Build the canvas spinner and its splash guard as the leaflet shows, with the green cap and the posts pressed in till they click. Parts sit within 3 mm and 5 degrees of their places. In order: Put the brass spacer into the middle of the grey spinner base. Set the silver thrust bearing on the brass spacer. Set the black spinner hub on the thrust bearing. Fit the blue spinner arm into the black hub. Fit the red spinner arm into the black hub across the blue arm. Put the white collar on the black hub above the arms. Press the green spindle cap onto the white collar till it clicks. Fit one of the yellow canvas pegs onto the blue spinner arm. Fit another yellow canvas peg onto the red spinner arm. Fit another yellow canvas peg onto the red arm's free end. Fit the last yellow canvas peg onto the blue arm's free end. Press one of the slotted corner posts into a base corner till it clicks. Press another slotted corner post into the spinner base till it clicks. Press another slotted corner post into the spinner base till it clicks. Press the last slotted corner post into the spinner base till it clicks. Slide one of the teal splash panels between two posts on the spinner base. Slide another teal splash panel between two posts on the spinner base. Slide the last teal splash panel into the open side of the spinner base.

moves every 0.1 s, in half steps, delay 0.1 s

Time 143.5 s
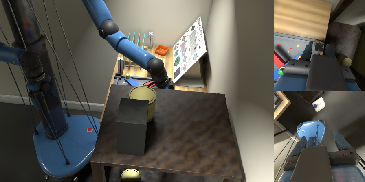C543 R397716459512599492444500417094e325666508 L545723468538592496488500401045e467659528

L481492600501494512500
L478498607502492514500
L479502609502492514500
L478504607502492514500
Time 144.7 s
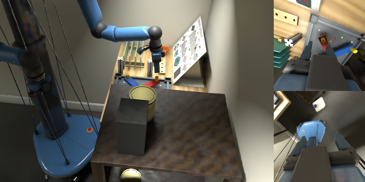C543 R397716459512599492444500417094e325666508 L531723536510599500503500400048e451677561

L481514600501494512500
L483516585500496508500
L487520563
L494512533
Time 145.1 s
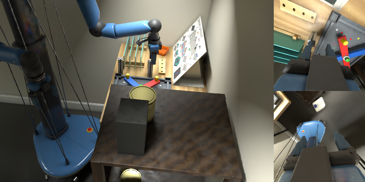C543 R398716459512599492444500417094e325666508 L527726557501600500508500400048e448678567

L498504509
L500500500
hold
hold
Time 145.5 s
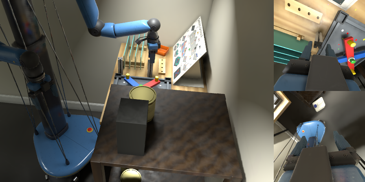C543 R397716459512599492444500417094e325666508 L527728562501600500508500400048e447679568

hold
L497514503
L493530506501500502500
L493538506
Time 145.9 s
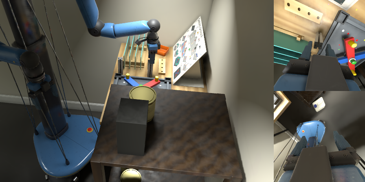C543 R397716459512599492444500417094e325666508 L526730562501600500508500400048e446679568

L499536502
L500522500
hold
hold
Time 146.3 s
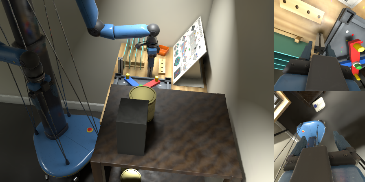C543 R398716459512599492444500417094e325666508 L526737562500600500508500400048e446679568

L500498500500500500471
hold
hold
hold
hold
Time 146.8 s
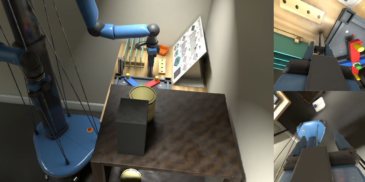C543 R397716459512599492444500417094e325666508 L526736562500600500508500400030e446679568

hold
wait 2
L499476496501500496500
L496452491499500490500
L488438478501502481500
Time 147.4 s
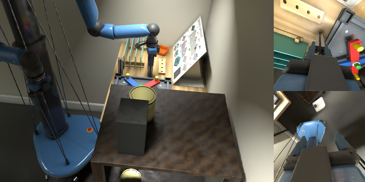C543 R398716459512599492444500417094e325666508 L526734562501600501508501400029e445679568

L480432464504502474500
L472434449503504470500
L465440437502506468500
L459450428500506469500
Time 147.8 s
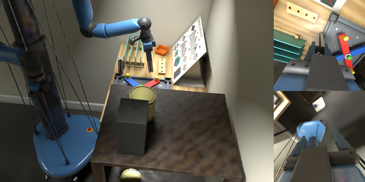C543 R398716459512599492444500417094e325666508 L522720555520598502506501400029e434681568

L456458425499504473500
L455464423500504477500
L452468419499506482500
L450472418499506488500
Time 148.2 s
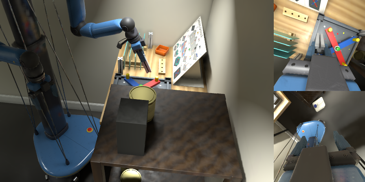C543 R397716459512599492444500417094e325666508 L512710538540592502503501400029e421681573

L448474418500506492500
L445478417499506496500
L445482417499506502500
L445486417500506508500
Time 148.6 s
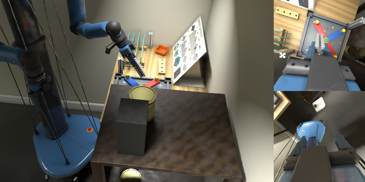C543 R397716459512599492444500417094e325666508 L500704520547588500499500400029e421681575

L443490416501506512500
L441496414500506516500
L439502415499506521500
L439510417500504525500
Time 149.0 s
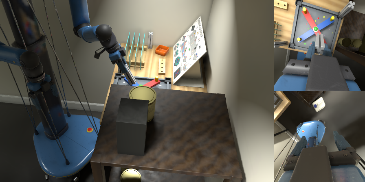C543 R398716459512599492444500417094e325666508 L487702502540591498494501400029e428681567

L440520419501504529500
L444536426502506532500
L450550436503506534500
L461564452503504534500
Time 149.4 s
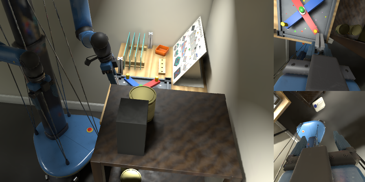C543 R397716459512599492444500417094e324666508 L473707484521598498491500400029e433679554

L473574466503504528500
L485572481501502518500
L494556491
L498532499499500504500
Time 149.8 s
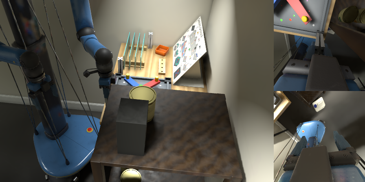C543 R398716459512599492444500417094e324666508 L467722476502600500488500401029e435678548

L501510502501500502500
hold
hold
hold
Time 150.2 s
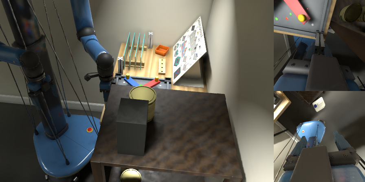C543 R397716459512599492444500417094e325666508 L467726476500600500488500401029e435678549

hold
hold
L499498498
hold
L500500500
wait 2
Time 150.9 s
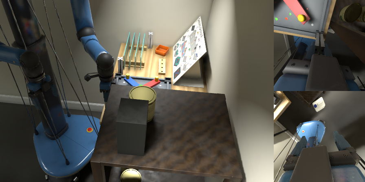C543 R397716459512599492444500417094e325666508 L467726476500600500488500401029e435678548

L500500500
L500504500
L501508502
L501508502
L500508500
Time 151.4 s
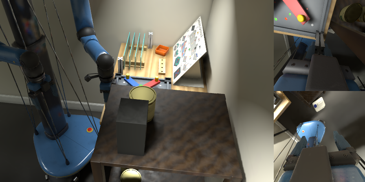C543 R397716459512599492444500417094e325666508 L467727476500600500488500401029e435678549

L500508500
L500506500
hold
hold
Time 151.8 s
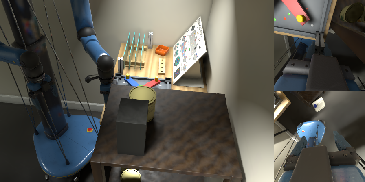C543 R397716459512599492444500417094e325666508 L467729476500600500488500401029e435678549

hold
L500502500
L500506500
L500508500
L500510500
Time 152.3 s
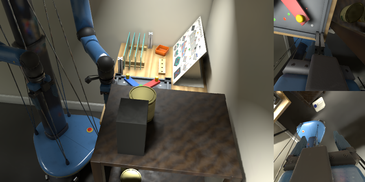C543 R397716459512599492444500417094e325666508 L467730476500600500488500401029e435678549

L500510500
L500510500
L500512500
L500518500
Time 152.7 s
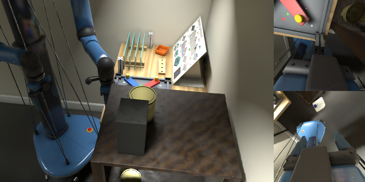C543 R397716459512599492444500417094e325666508 L467732476500600500488500401029e435678549

L500522500
L500526500
L501532502
L501536502
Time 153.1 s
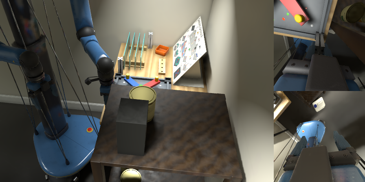C543 R397716460512599492444500417094e324666508 L467732476500600501488501401029e435678548

L503502497500500500500
L502502499
hold
hold
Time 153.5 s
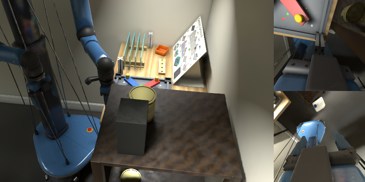C543 R397716459512599492444500417094e324667508 L467732476500600500488500401029e435678549

hold
hold
L502500499
hold
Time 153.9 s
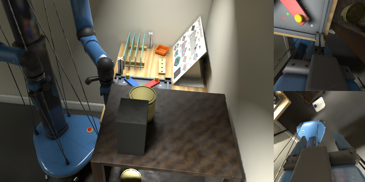C543 R397716459512599492444500417094e325667508 L467732476500600500488500401029e435678549

hold
hold
L500500500500500500516
hold
hold
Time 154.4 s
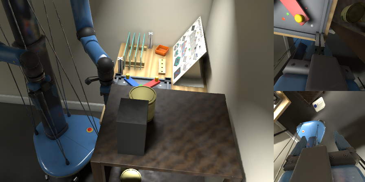C543 R397716459512599492444500417094e325666508 L467732476500600500488500401029e435678549

hold
L500500500
hold
L500498500
L500480500
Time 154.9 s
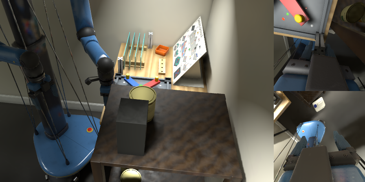C543 R397716459512599492444500417094e325666508 L467732476500600500488500401045e435678549

L501456502
L511452528500496500503
L525464564500492500500
L531480587499486498500
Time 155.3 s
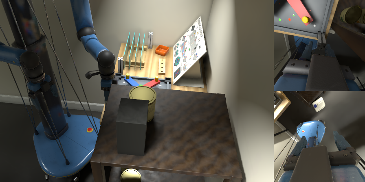C543 R397716459512599492444500417094e325666508 L469724480500600500490500400045e435678550

R501500502 L535490596501478498500
L536494600501472496500
L538496600501470496500
L538500598501470496500
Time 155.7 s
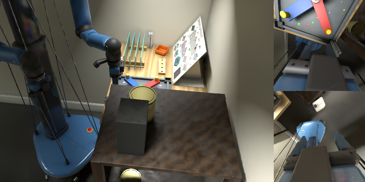C543 R398716459512599492444500417094e325666508 L476721501502600500508500400048e431681563

L535500596503468495500
L536500598503468495500
L538500600503470495500
L538500600503470495500
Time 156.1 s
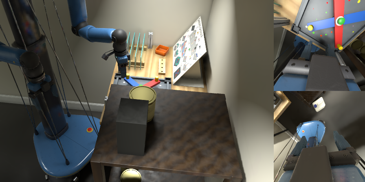C543 R398716459512599492444500417094e325666508 L485721523505600501531500405048e424681572

L538502600503468495500
L538502600503468497500
L536502600503468497500
L538502598505468495500
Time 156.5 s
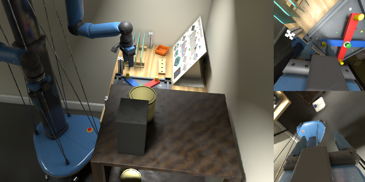C543 R398716459512599492444500417094e325666508 L493721545507600504553500415048e418681574

L538502598505468495500
L538502600503470497500
L539502602503470497500
L539502602505468497500
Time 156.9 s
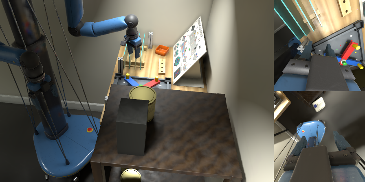C543 R397716459512599492444500417094e325666508 L501722567508599507571500430048e418681571

L538502600505468497500
L538502600506468498500
L538502600506468498500
L539502602505468497500
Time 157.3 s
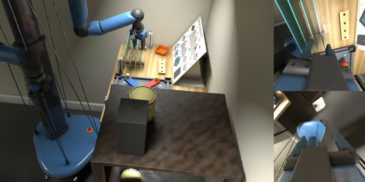C543 R397716459512599492444500417094e325666508 L509722588507599512586500449048e426681570

L539504602505470497500
L538504600506470498500
L538504600506468498500
L536504600506468498500
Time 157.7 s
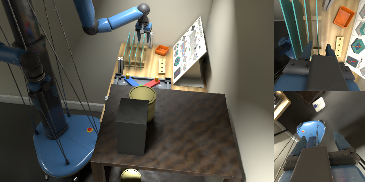C543 R398716459512599492444500417094e325666508 L517723610505599517596500471048e438680574

L536504600506470498500
L538506600504476499500
L538508598504482499500
L533510587502488499500
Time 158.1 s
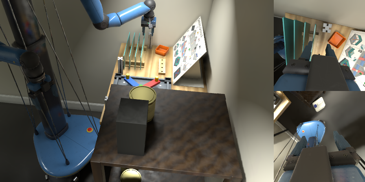C543 R398716459512599492444500417094e325666508 L525725632502598520600500491048e452676583

L526512570502494499500
L517508543
hold
hold
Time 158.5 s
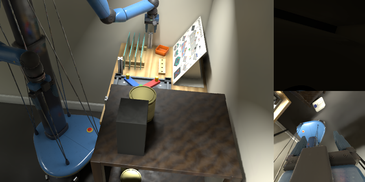C543 R398716459512599492444500417094e325666508 L530727645501598521600500495048e461671591

hold
hold
hold
L502520501500498500500
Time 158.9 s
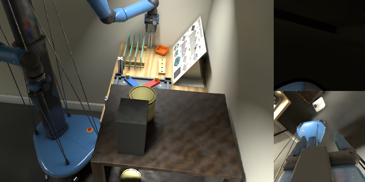C543 R397716459512599492444500417094e325666508 L530727645501598521600500495048e461671591

L502538501
L500542500
L500536500
L500522500
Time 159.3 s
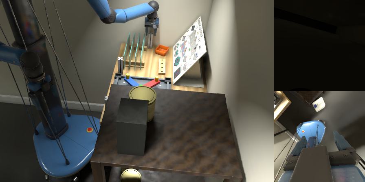C543 R398716459512599492444500417094e325666508 L530734645500598521600500496048e461671591

hold
hold
L499500498500500500471
hold
hold
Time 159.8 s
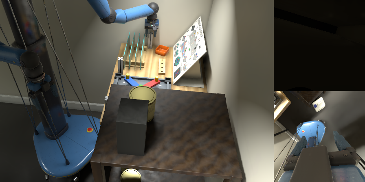C543 R398716459512599492444500417094e325666508 L530736645501598521600500496048e462671591

hold
hold
L498498501
hold
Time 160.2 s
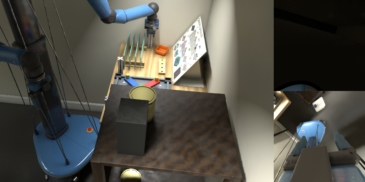C543 R398716459512599492444500417094e325666508 L530736645501598521600500496030e462671591

L501500502
hold
hold
hold
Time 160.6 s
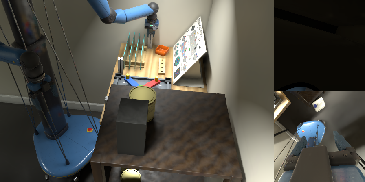C543 R397716459512599492444500417094e325666508 L530736645501598521600500496029e461671591

L501480496
L504458484
L509448463
L514448441
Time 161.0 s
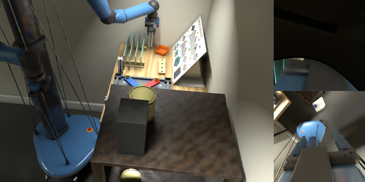C543 R398716459512599492444500417094e325667508 L531730642501598521600500496029e461671591

L519456421500502500500
L522466408
L524476401498502501500
L523484399498504501500
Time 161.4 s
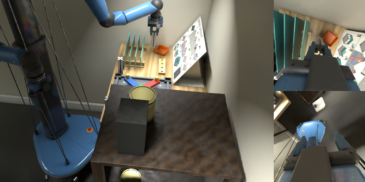C543 R398716459512599492444500417094e325667508 L535721624501598521600500495029e460673584

L523488399
L524490401500502500500
L524492401
L523494399498502499500
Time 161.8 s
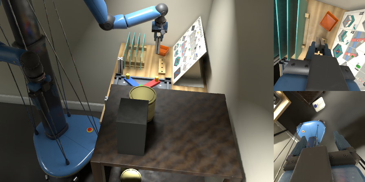C543 R398716459512599492444500417094e325666508 L540719602501598521600500493029e461674577

L523496397498504499500
L523498399
L523500399500502500500
L523500399500504500500
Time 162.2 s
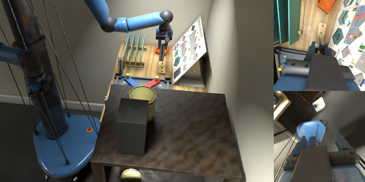C543 R398716459512599492444500417094e325666508 L545718579502598521600500491029e464673570

L523502399
L523506399498502501500
L522512403498502501500
L522520410
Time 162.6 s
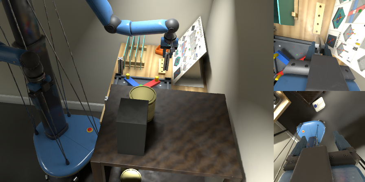C543 R398716459512599492444500417094e325666508 L550720556502598521599500489029e470669562

L514528436
L507530465
L503518487
L501504498
